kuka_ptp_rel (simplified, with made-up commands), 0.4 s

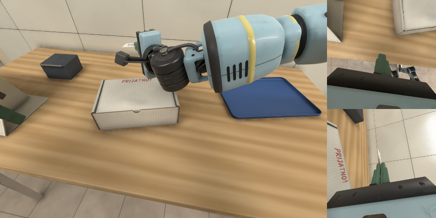R joints 146 21 -116 102 12 -56 19, 696 -19 1012, 95 28 -13, 12 5 99, 0. L joints 145 62 -90 122 97 -85 36, 484 254 968, 31 -14 -94, -42 -91 0, 0. Torso joints 297. Base. Head -10 45. Camera 227 -14 1199, 70 -12 -71, -17 -98 0

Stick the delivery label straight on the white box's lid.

R: PTP_REL {A1 -2.93, A2 9.80, A3 -1.23, A4 15.13, A5 -12.22, A6 3.06, A7 1.81}
R: GRIP(0.0)
L: PTP_REL {A1 -2.79, A2 -15.27, A3 0.45, A4 -17.29, A5 3.15, A6 3.00, A7 -18.19}
